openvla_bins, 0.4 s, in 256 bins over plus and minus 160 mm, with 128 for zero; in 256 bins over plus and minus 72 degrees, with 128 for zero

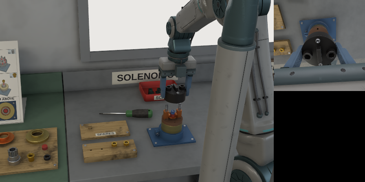R 126 5 1188, -3 88 47, 98 -7 19, 71. Base. Camera 730, 3 -88 -47

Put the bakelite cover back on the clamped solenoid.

127 130 126 128 128 128 142 128 128 128
